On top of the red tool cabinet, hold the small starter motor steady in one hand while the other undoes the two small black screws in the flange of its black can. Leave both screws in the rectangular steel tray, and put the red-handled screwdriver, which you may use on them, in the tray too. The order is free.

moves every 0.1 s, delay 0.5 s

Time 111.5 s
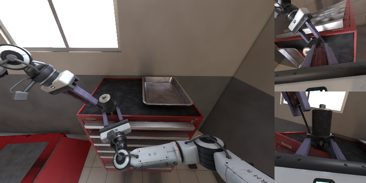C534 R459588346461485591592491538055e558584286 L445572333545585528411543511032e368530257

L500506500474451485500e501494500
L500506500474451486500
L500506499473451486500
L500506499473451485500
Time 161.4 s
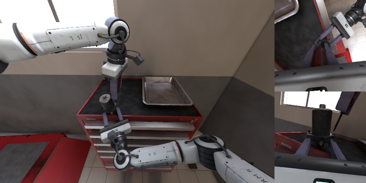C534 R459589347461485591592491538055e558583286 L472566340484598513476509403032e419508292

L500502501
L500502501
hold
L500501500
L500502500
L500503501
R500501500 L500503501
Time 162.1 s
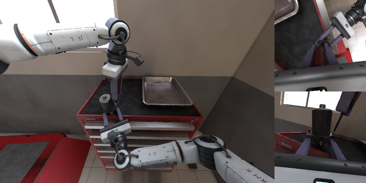C534 R459589347461485591592491538055e559583286 L472567340484598513475509404032e419509292

R500500500500500499500 L500502500
R500498500501500499500 L500504500
R500497500 L500506501
hold
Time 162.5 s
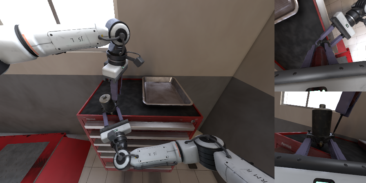C534 R459589347461485591592491538055e559583286 L472567340484598513475509404032e419509292

L500506501
R500496500502501498500
hold
R500497500501500499500
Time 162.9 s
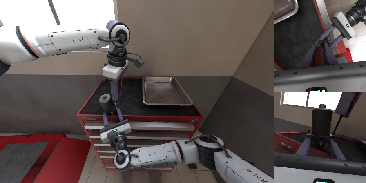C534 R459589347461485591592491538055e559583286 L472568340484598514475509404032e419509293

R499498500
hold
L499505500
R500496500501500499500 L499507500499500499500
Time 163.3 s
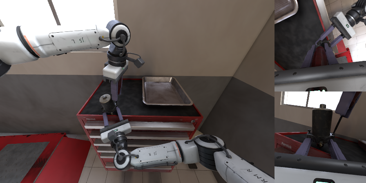C534 R459588347461484591592490537055e559583287 L472568340484598513475509404032e419509293

R500493500503500498500 L499510501
R500490500503501497500 L499513501
R500489500503501497500 L499515501
R499486500504501497500 L499518501499500499500
R499484500505501497500 L498520501
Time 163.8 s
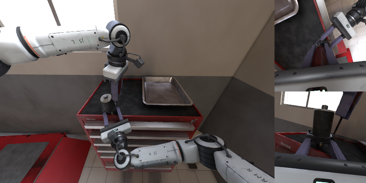C534 R459588347461484591592490538055e559583287 L472568340484598514475510404032e418509292

R498482500506501497500 L498522501
L498523501498500499500
R499481501
hold
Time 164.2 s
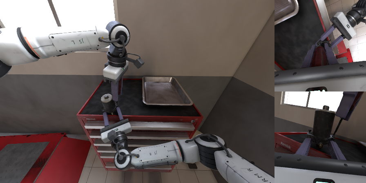C534 R459588347461484591592489538055e559583287 L473568340485598514475510404032e418510293

hold
hold
R499481500506501496500 L499523501498498500500
R499480500 L500524501498497501500
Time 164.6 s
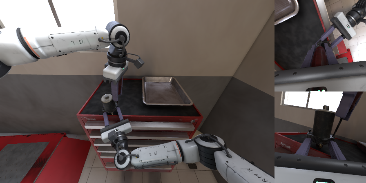C534 R459588347461483590592489538055e559583287 L473569340485598514475510404032e418510293

L500525501
R499479501507502495500 L499525502498498500500
R499479501 L498526502
R500478501506503496500 L498526502499497498500
L498526502499496498500
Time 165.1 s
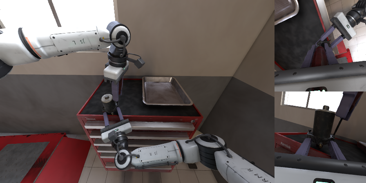C534 R459588347460483590592489538055e559583287 L473569340484598513476509403032e420510293

R500478501507504496500 L498526502499495497500
R500478502507505496500 L498526501499494497500
R501478502 L497526502499494497500
R501478502506506497500 L497526502499493497500
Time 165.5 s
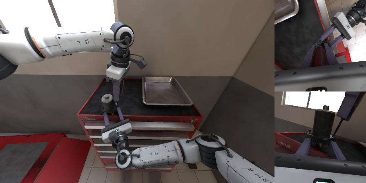C534 R459588347460483590592489538055e560583287 L474569340482597513477509403032e421509293

R501478502506507497500 L497526502499492496500
R501478502 L497526502499492496500
R501478502 L497526502499492497500
L497526502499492497500
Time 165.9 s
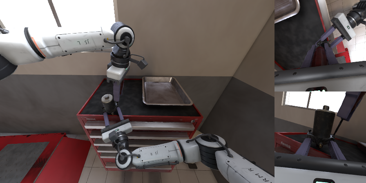C534 R459588347460483590591488539055e560583287 L474569340482597514480510403032e421509293

L497525502499492497500
L496525502499492497500
L496526502499492496500
L496526502499492496500
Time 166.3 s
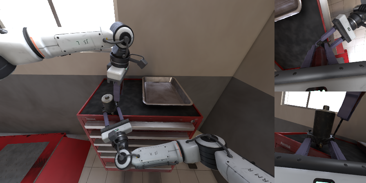C534 R459588347461483590592489538055e560583287 L474569340482597514485511402032e421509293

L497526502499492497500
L497526502499492497500e495508502
L497526502499492497500
hold
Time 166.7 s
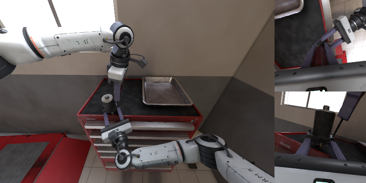C534 R459588347461483590592489538055e559583287 L474569340483598514490512401032e420509293

hold
R501478502507506496500 L498526501
R502478501 L499526501499495497500
hold
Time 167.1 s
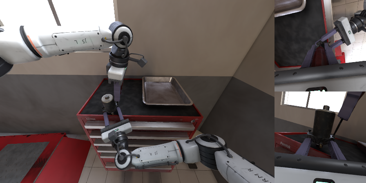C534 R459588347461483590592489538055e559583287 L474568340484598514495513401032e420508293

L498526501498494496500
L498526501499492496500
L497526501499492496500
L497526501499492496500
L497526501498491496500
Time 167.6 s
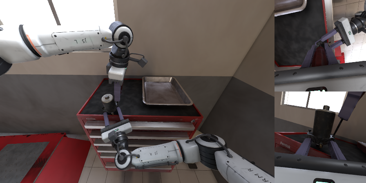C534 R460588347461483590592489538055e560583287 L474568340483598515496514401032e420508292

L497526501498490497500
L498526502499490497500
L498526501499489497500
R501478502507505496500 L497526501499489496500
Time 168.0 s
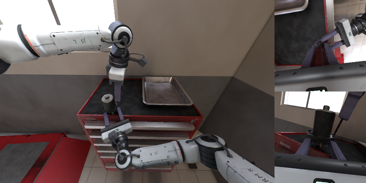C534 R460588347461483590592488537055e559583287 L474568340485598515500515401032e419508292

L497526501499489496500
L497526501499488496500
L497526502499488497500
L497526502498489497500
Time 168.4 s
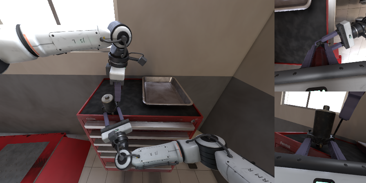C534 R460588347461483590592488538055e560583287 L474568340485598515508516402032e420508292

R501478502
hold
L497526501498495498500
hold
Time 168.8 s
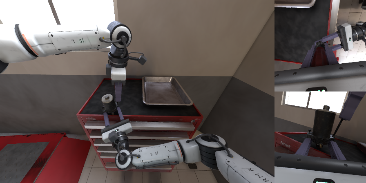C534 R460588346460483590592488538055e560583287 L474568340485598516518518403032e419508292

hold
R502478502 L495526500498498497500
R503479502507504497500 L494526499498501497500
R502479502507503496500 L494526499497502497500
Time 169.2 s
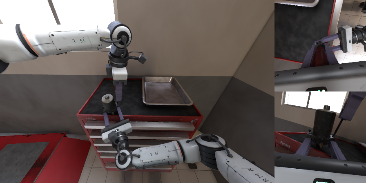C534 R460588347460483590592487538055e560583287 L474568340485598515523518404032e419508292

R501479502 L494526499497502498500
L494526499497502499500
R501479502 L494526500498498499500
R502479502505503496500 L495526501499478497500
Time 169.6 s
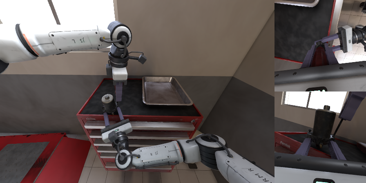C534 R460588346461483590592488538055e560583287 L474568340487598516522518404032e418508292

R502479503505504497500 L495526501501461495500
R503479503506506497500 L495526501500465495500
L494526500498479497500
L495526500497487498500
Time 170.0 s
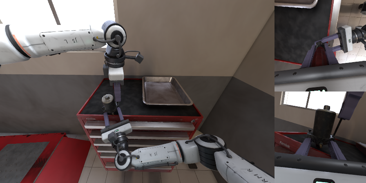C534 R460588346462482591592487536055e559583287 L474568340491598516520518404032e415509291

L495526500498490499500
hold
hold
R502483502505504497500 L497521500497498500500
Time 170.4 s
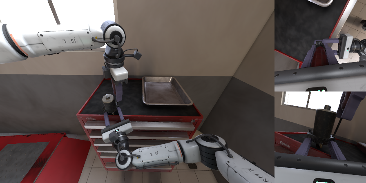C534 R460588347461483590592487537055e560583287 L473568340491598517554519418032e415508291

R502487502504503498500 L498516499497501501500
R501491501503502498500 L499512499498503501500
R500495501502501498500 L500508499498506502500
R500497501501500498500 L500506500497523505500
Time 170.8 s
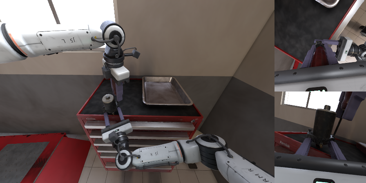C534 R460588347461483590592487537055e560583287 L473568340491598517559519422032e415508291

L500506500495541508500e502503502
L500506499494550510500e502503502
R499498500501499499500 L500506498494549509500
R499495500502499498500 L499509498495532506500
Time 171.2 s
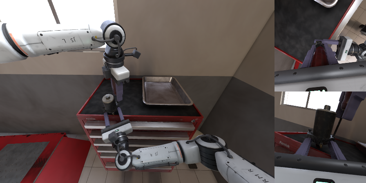C534 R460588346462482591592488536055e559584286 L474568340491598517556519419032e415508291

R499492500 L498512499
R500489500503499497500 L498516499497503501500
R500486500505499497500 L497519498
R499483501505499496500 L497522498
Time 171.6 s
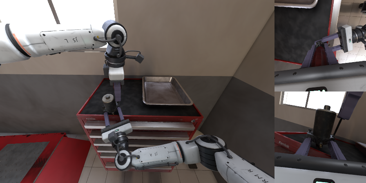C534 R460588347462482591593488536055e559584286 L474568339489598517500517401032e416509291

R499481501505499495500e502488508 L496524499
R499480501 L496525499496502501500
R499479501506500495500 L496526499
hold
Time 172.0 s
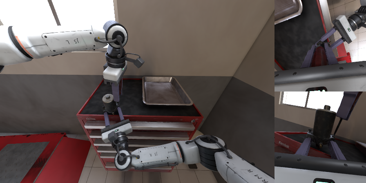C534 R461588347462482591593488536055e559584286 L474568339489598516482514403032e416509292

hold
R500479501 L496527499
R500479501506501496500 L496527499496498501500
R501478502507502496500 L495527499499480497500
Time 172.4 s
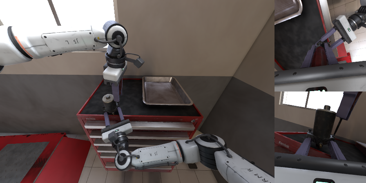C534 R461588347462482591593488536055e559583287 L474568339489598517482515403032e416509292

R501478502506503495500 L494526500501459493500
R502478503506505496500 L494526501502446491500
L495526500502446491500e498505502
L495527500501462495500e498505502
R501478503506503496500 L495527500498481498500
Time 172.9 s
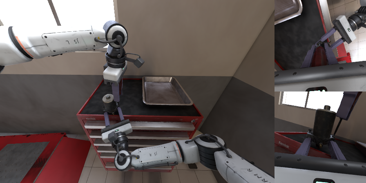C534 R460588346462482591593488536055e560583287 L474568339489598516486515402032e416509292

L495526500497491500500
L495527500497494501500
hold
hold
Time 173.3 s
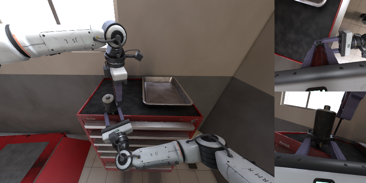C534 R461588346462482591593488536055e559583287 L474568340490598517552519417032e416507291

R501481502506502496500 L497523499498500503500
R501484501505501497500 L499520499498501505500
R501487501504501497500 L500516500497500506500
R501490501503501497500 L501513501497497507500
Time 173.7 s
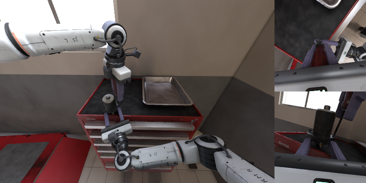C534 R461588347463482591593488535055e559583287 L474569340490598516563519425032e416507291

R501492501502501498500 L502511501498494508500
R501494501 L503510501499492508500
R500494501501500498500 L503509501500487507500
R500495501 L503509502502482505500
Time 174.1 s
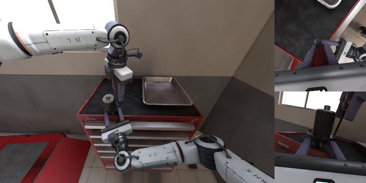C534 R461588346463481591593488535055e559584286 L475569340486598516562521424032e420506291

L502509501505476503500
R501495501502501499500 L501509500509470500500
L500508500513461497500
L499508500516453495500
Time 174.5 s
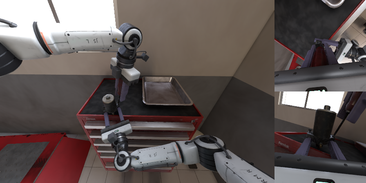C534 R461588346463481591593488535055e559584286 L476569340473596512567528431032e432506293

R500495500 L499508500518450494500
L499507499519450494500e498495497
L499507499519449493500e498493496
L499508499519449493500
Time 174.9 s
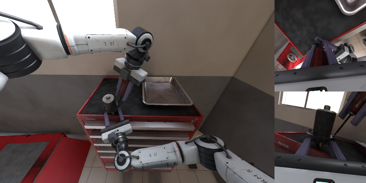C534 R461588347464481591593488535055e559584286 L477569341465593510587537466032e438506293

L499508499519449494500
L499508499519449494500
L499508499519450493500
L499507498517453493500
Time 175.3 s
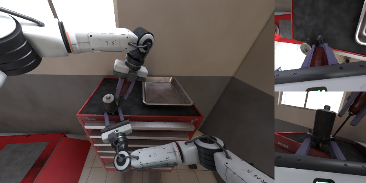C534 R461588347464481591593488534055e559584286 L477569341464593510585529544032e439503292

R499498500500500498500 L500503499511470496500
R499501500499499499500 L501499499503491499500
R499502499 L501498499497507500500
L501498498492519501500
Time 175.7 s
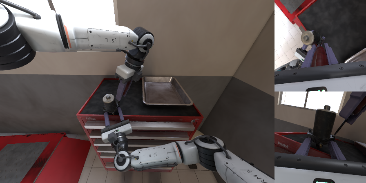C534 R461588347464481591593488534055e559584286 L477569340464593510530502595032e440500290

L500498499487533503500
L501498501483545504500
L501499501481550505500
L500500501481551506500
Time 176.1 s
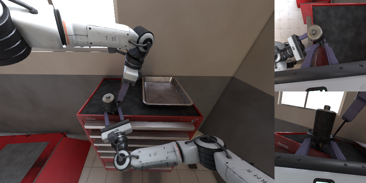C534 R461587347463482591593488535055e559584286 L477568340464593510497488599032e440499289

L501500501481551505500
L501500500480551505500
L501500500480551506500
L501500500481551506500e501503502
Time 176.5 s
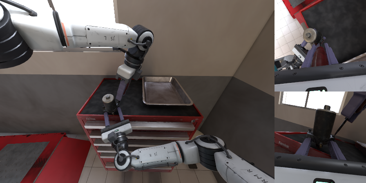C534 R461588346463482591593488535055e559584286 L477568340465593509550510586032e439501291

L501500500481551505500
L501500499480551505500
L501500499480551505500e500502501
L501500499480551505500e502496498
